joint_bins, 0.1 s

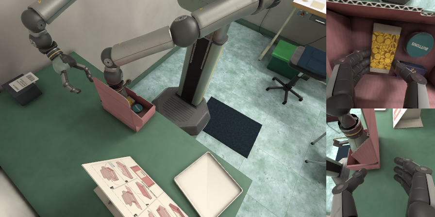R joints 81 28 -102 36 -68 56 102, 656 -212 944, -7 73 -68, 100 4 -5, 61, tips 0 -40 145, 23 38 146, 0 38 146, -23 39 146. L joints 76 -18 -118 34 -65 11 62, 578 -83 803, 0 0 -100, -6 100 0, 47, tips 0 34 145, 23 -29 147, 0 -31 147, -23 -32 147. Torso joints 798. Base. Camera 867 364 1577, -46 -30 -84, -63 78 7

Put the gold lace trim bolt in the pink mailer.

128 128 128 128 128 128 128 123 128 128 128 128 128 128 128 128 128 128 128 128 128 129 129 130 128 127 128 65 128 131 129 128 125 128 128 126 128 128 126 128 128 128 128 128
